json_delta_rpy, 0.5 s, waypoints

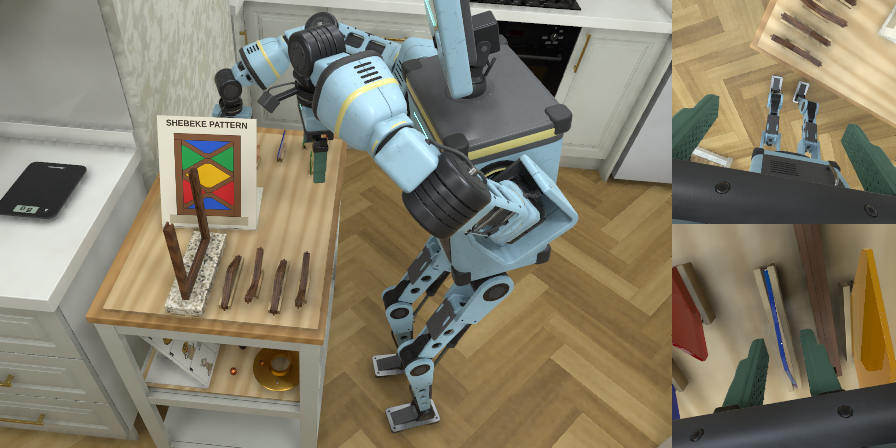R 549 -481 920, -2 -6 -100, 97 -26 0, 30. L 402 141 1323, 1 0 -100, 0 -100 0, 110. Base. Camera 530 900 1919, -16 -69 -71, -98 19 4

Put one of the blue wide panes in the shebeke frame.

{"right": {"position": {"x": 0.0, "y": 0.0, "z": -14.0}, "rotation": {"roll": 0.0, "pitch": 0.1, "yaw": -0.5}}, "left": {"position": {"x": -0.5, "y": 0.2, "z": 0.0}, "rotation": {"roll": 0.3, "pitch": 0.4, "yaw": 0.0}}}
